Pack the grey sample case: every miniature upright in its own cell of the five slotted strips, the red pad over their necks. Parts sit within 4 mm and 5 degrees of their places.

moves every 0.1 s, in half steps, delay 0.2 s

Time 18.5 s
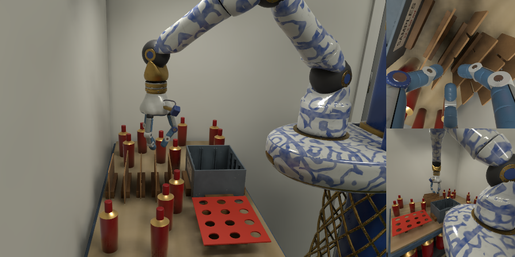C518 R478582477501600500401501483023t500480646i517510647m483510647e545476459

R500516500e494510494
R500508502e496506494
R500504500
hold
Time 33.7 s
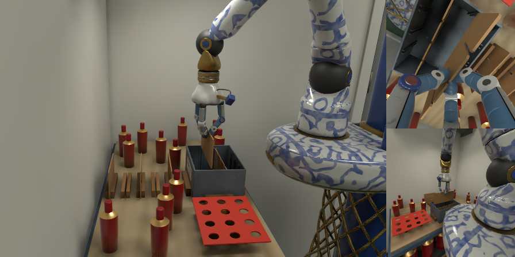C518 R514573481502600500401502485000t500491646i506504646m495504646e571454466

R500510500
R500508500
hold
R500502500
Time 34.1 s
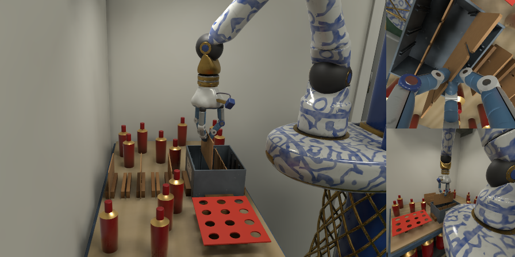C518 R514575481502600500401502485000t500491646i506504646m495504646e569455465

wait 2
R500494500
R500488500
R500488500
R500492500
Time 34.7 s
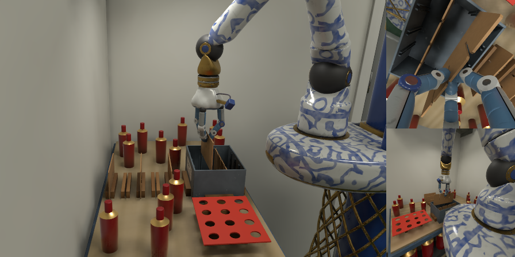C518 R514575481502600500401502485000t500491646i506504646m495504646e569455465

hold
hold
hold
R500500500500498500500
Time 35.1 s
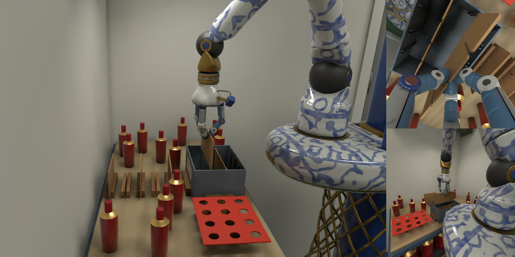C518 R514574481501600500401501485000t500491646i506504646m495504646e570454466

hold
R502504500
R502508500
R500510500500502500500
R500510500
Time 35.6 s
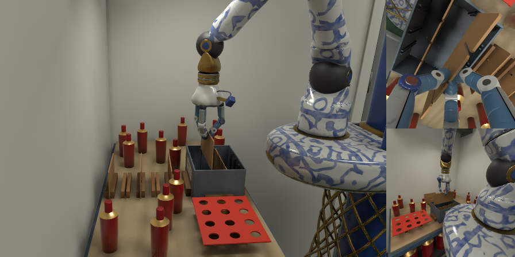C518 R514574481501600500401501484000t500491646i506504646m495504646e570454466

hold
hold
hold
R498516500
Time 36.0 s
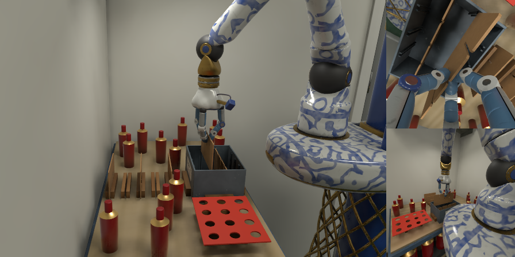C518 R515576481502600500401502485000t500491646i506504646m495504646e569455465

R498534498502500500500
R500552498504500500500
R500564496504500500500e458534472
R500564498504500500500
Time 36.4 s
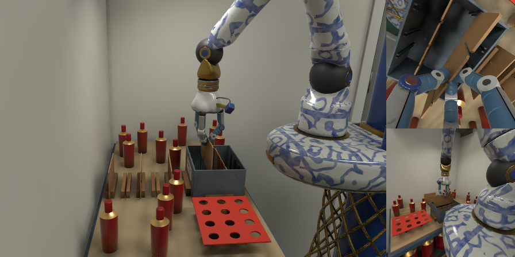C518 R514579481502600501401502485000t500491646i506504646m495504646e566457464

R500554498504500500500
R500536498
R500522500
R500510500500500502500
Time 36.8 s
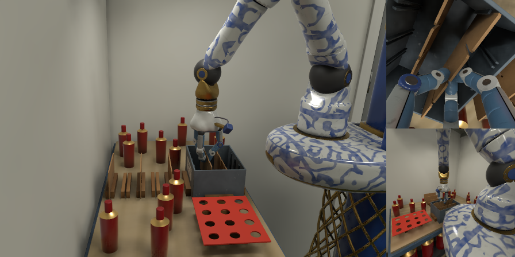C518 R514593480502600504401503485000t500491646i506504646m495504646e558464459

hold
hold
R500500500
Rt500513493i486491490m515491490
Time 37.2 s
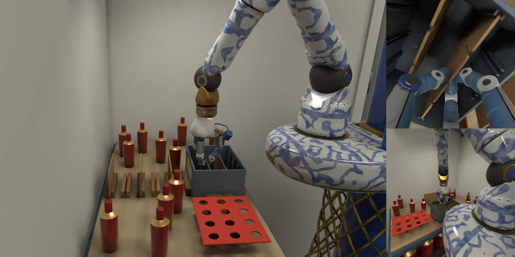C518 R514596480502600505401502485000t500491646i506504646m495504646e556466459

Rt500504498i495497497m505497497
R500498500t500499500i501500500m499500500
Rt500499500i501500500m499500500
Rt500499500i501501500m499501500
Rt500498499i502501499m498501499
R500498500t500495499i505503499m494503499
Rt500490499i509504500m491504500
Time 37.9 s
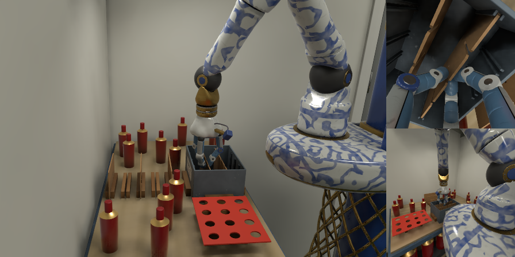C518 R514595480502600504401502485004t500488647i508506647m493506646e556466459

R500496500t500493500m491504501
R500490500
R500480500
R502456500
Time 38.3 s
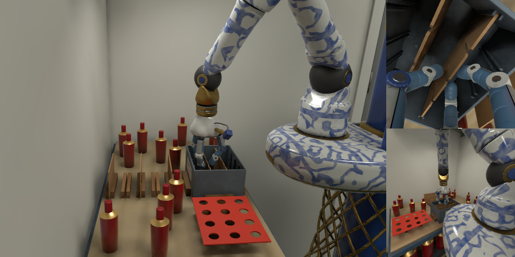C518 R514595480502600505401502485021t500480646i516509646m485509646e556465459

R494438500
R464442496498500502500
R425462490498500504500
R401482487498500506500e463530484
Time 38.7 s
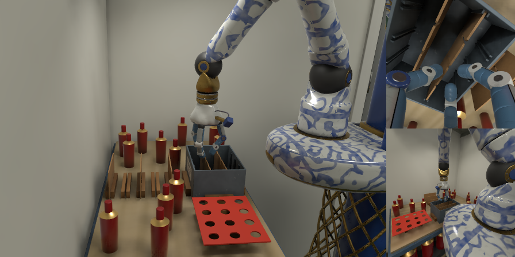C518 R513585480501600504401502485024t500479646i517510647m483510647e562461460

R395494486498500506500e453540483
R393498486496500508500e447544491
R391500486496500508500
R391500486497500510500
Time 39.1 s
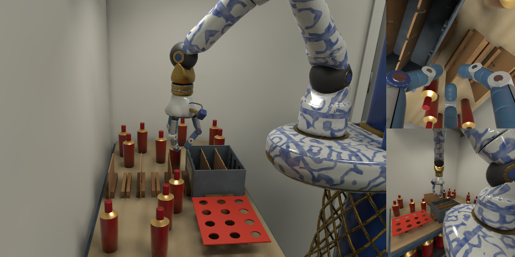C518 R493581477498600503401498485024t500479646i517510647m483510647e556466458

R391500486497500510500
R391500486497500510500
R391502486497500510500
R393504486497500510500
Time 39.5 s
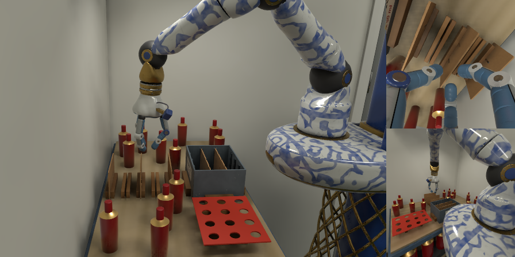C518 R469581474493600501401493486024t500479646i517510647m483510647e545476458

R403506487496500508500e451566517
R437520491496500506500e465552512
R472532498e482532505
R492526498
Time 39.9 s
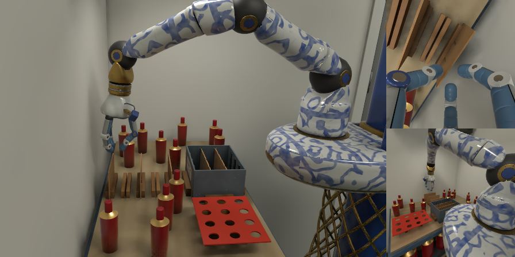C518 R449582471488599499402488486024t500479646i517510647m483510647e533490461

R498516500
hold
R500502500
hold
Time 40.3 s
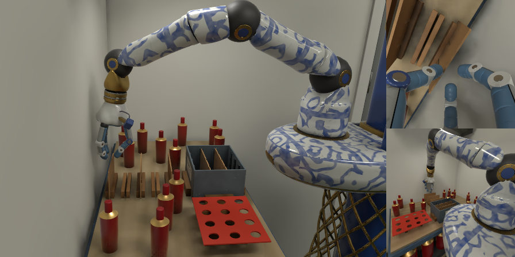C518 R447587471487599498402487486024t500479646i517510647m483510647e530495461

hold
R502524500t500502500i497499500m502498500
R502546500t500505500i496497500m504497500
R500544500i496497500m504497500
R500526500t500505500i495497500m505497500
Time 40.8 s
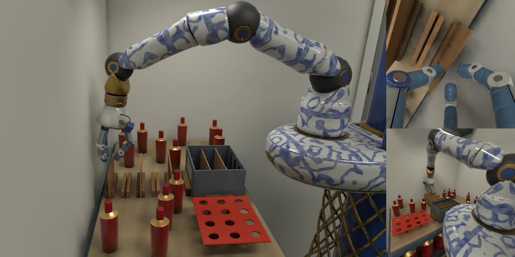C518 R447591470487599498402487486022t500480646i516509647m484509647e530496461

Rt500505500i495497500m505498500
Rt500505500i495497500m505498500
R500500500t500505500i495497500m505497500
Rt500505500i495497500m505497500
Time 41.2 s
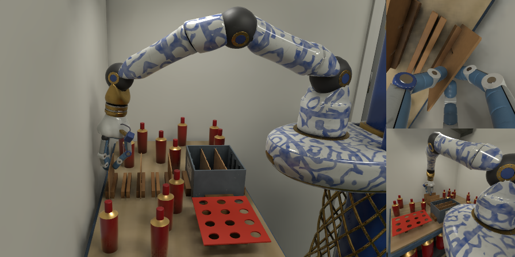C518 R447596470487599498402487486009t500487646i511506647m489506647e528499461

Rt500499500i499500500m505497500
Rt500504498i495497497m505497497
R498496500t500510494i487492491m512492491
R500476500t500516491i481488486m518489486
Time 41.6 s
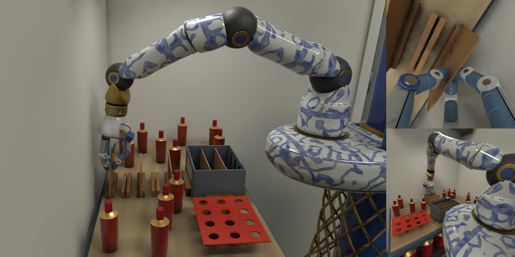C518 R447596470487599498402486486004t500488647i508505648m493505648e528499461

R500450502t500517491i480488485m519488485
R502420500t500516491
R502400500
R516402501500492500500e530448498
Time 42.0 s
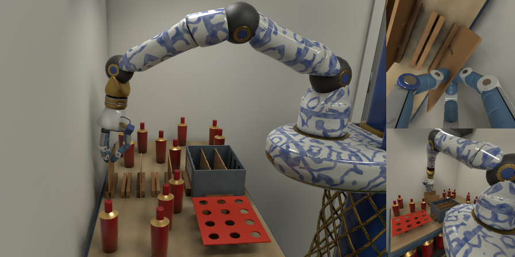C518 R447589471486599498402486486000t500491646i506504646m495504646e530496461

R532418504502480498500
R548448505504470498500
R559478509504464496500
R563494509504462496500
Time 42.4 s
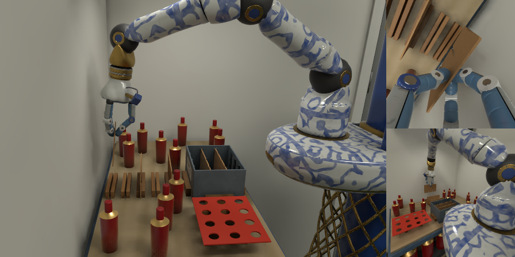C518 R451570471486599498404486477000t500491646i506504646m495504646e536485462

R563498509504462496500
R564500507504462496500
R565498509504462496500
R563498509504462496500
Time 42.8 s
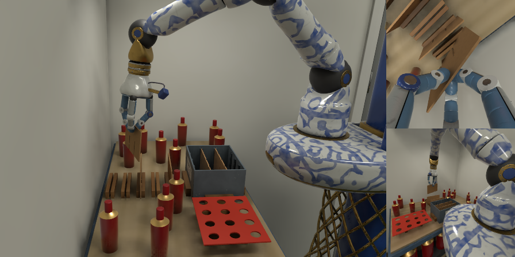C518 R465568473489599497414489451000t500491646i506504646m495504646e544474463

R563498509504462496500
R562498507504462496500e535468510
R564498507504462496500e535470510
R562498507502462496500e535470516
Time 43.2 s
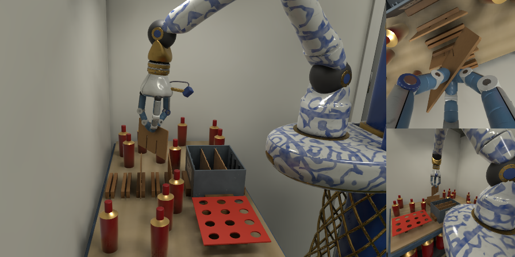C518 R478568475491600497431492428000t500491646i506504646m495504646e552465466

R563498509502462496500
R563498509502462496500
R563498509502462496500
R563498509502462496500
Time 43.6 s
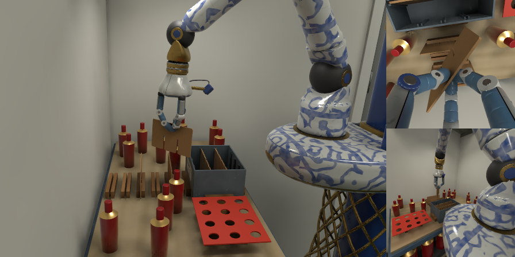C518 R492567476494600497454494411000t500491646i506504646m495504646e560458470

R563498509502462496500
R562498507502462496500
R562498507500462496500
R561498509500462496500
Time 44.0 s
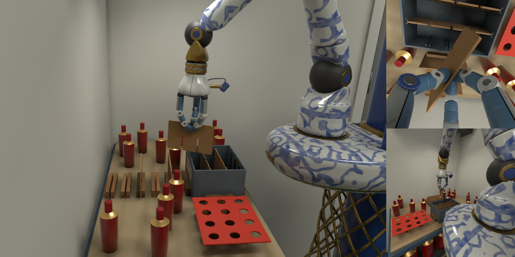C518 R505567478497600497481496402000t500491646i506504646m495504646e569452475

R557500509500464496500
R546504506500472498500
R532508502500482498500
R516510501500490498500
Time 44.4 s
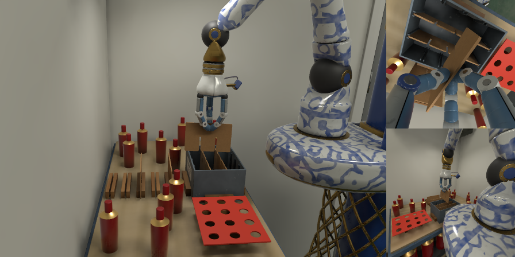C518 R518567480500600496508496400000t500490646i505504646m495504646e577449481

R504510502
R500506500
R500502500
hold
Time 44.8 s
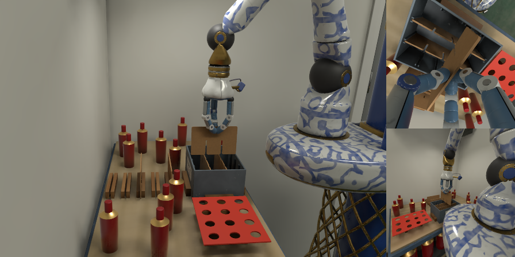C518 R521569480500600496514496401000t500490646i505504646m495504646e578448482

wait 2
R502506504500498500500
R502512508
R500514508
R500512502
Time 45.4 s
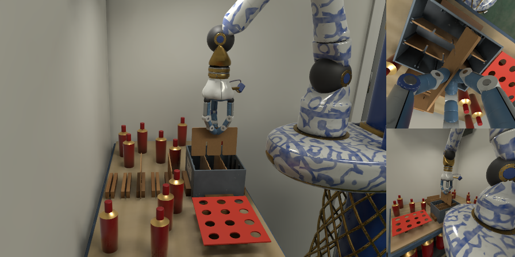C518 R521570481501600496515496401000t500490646i505504646m495504646e577448482

R500510500500502500500
R500510500
R500508500
R500506500
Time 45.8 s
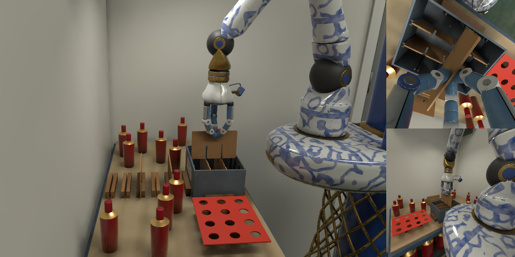C518 R521573481501600496514496401000t500490646i505504646m495504646e575449481

R500504500
hold
hold
hold
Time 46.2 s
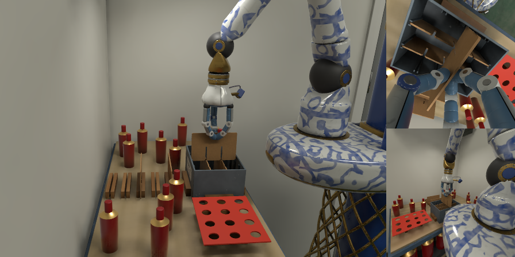C518 R521574481501600496514496401000t500490646i505504646m495504646e574449481

R500520500
R500542498502500502500
R500562496504500502500e452526471
R502572498506500502500
R502566498
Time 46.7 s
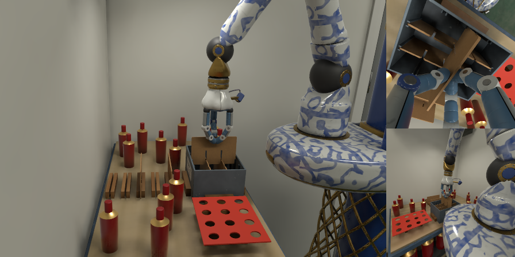C518 R521578481500600496514496401000t500490646i505504646m495504646e570451479

R500550498502498502500
R500528500
hold
hold
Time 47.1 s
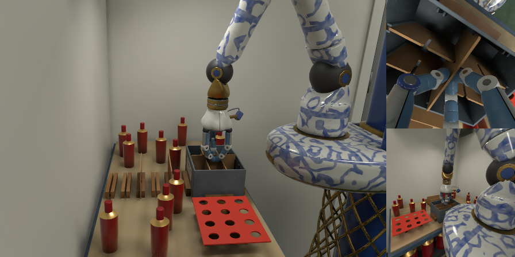C518 R521592481500600500515500401000t500490646i505504646m495504646e559457474

hold
Rt500508496i490494494m509494494
R500498500t500499500i499500500m501500500
R500498498i501500500m499500500
Rt500499500i502501500m499500500
R500498500t500499499m499501499
Rt500498499i503501499m499501499
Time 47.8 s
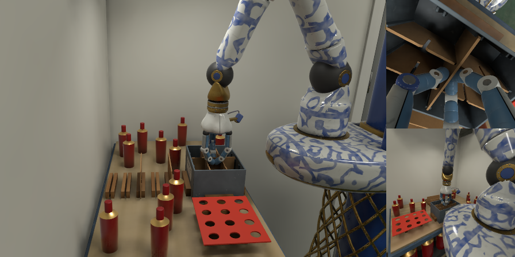C518 R521593481500600500515500401002t500488647i506505646m493505647e559458474

R502496498i503501499m499501499
R500492498i503501500
R500488500t500501500i503501501
R500484500t500501501i503501501m497501501
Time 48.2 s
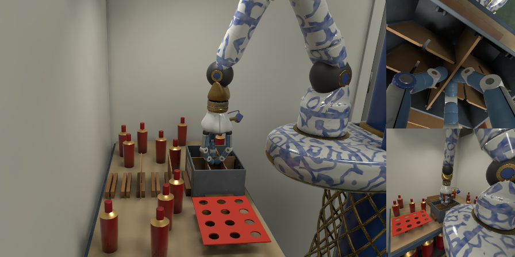C518 R521593480499600500515500401006t500486646i508505645m492506646e559458474

R500478500t500500501
R500474500i502501501m497501501
R500482500
hold
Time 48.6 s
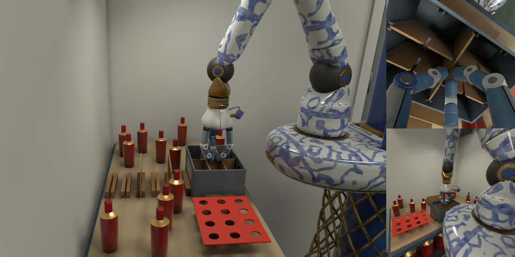C518 R521589480499600499515500401009t500487647i511507646m490506646e562456475

R500498500
Rm499500500
R498500500500502500500t500497500i502501500m497501500
R488500499500510500500t500494500i505503500m494503500
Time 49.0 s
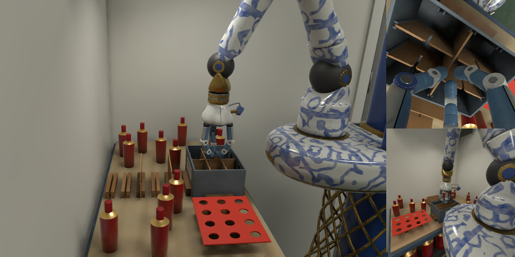C518 R521587480499600500515500401011t500486647i512507647m488507646e564455475

R476498497500520500500t500494500m495503500
R464496496500530500500i504502500
R458494496500536500500
R454494494500540500500
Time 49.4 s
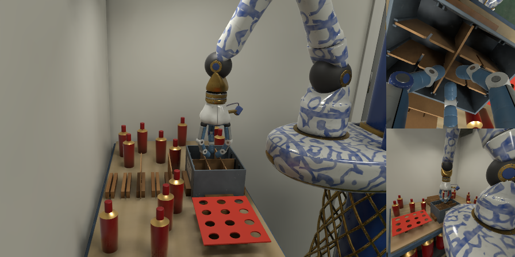C518 R519587480499600500508500400020t500481647i515509646m484509646e563455474

R454494494500540500500e481520473
R452496495500540500500
R452496495500538500500
R454494494500538500500
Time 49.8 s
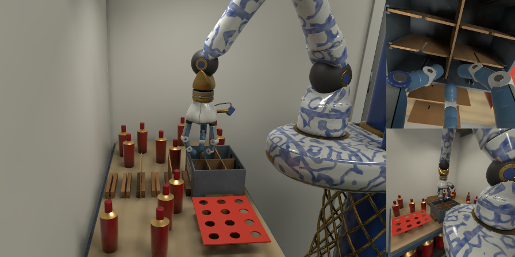C518 R509585479500600500479500402024t500480647i517510646m483510646e559459469

R454494494500538502500
R454494494500538502500
R454496494500540500500
R454496494500540500500
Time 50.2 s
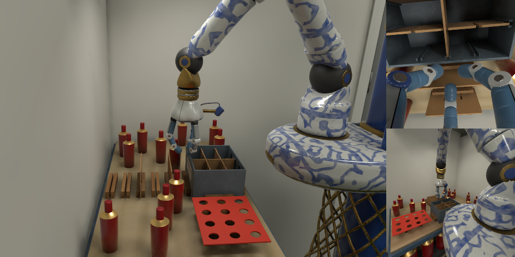C518 R499584478500600500452500412024t500480647i517510646m483510646e555463465

R454494494500538502500
R452494495500538502500
R454494494500540500500e479532479
R454496496500540500500
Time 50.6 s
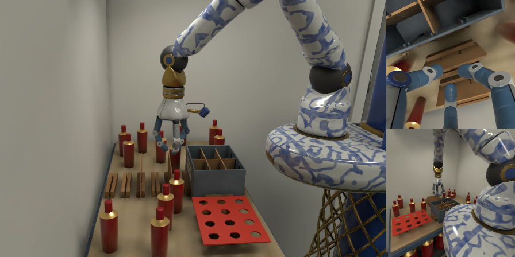C518 R489583476500600500429500430024t500480647i517510646m483510646e550469461

R454496494500538502500
R454494494500538502500
R454494494500538500500
R454498494500538500500
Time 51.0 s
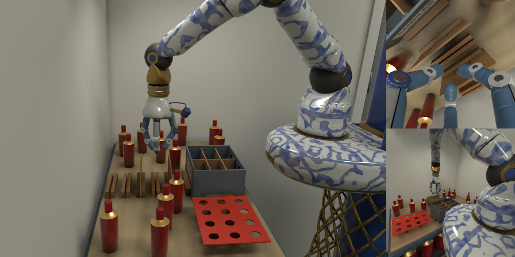C518 R479582475500600500411500453024t500480647i517510646m483510646e545475458

R458504496500536502500
R470516498500526502500
R484530499498512502500
R494528500
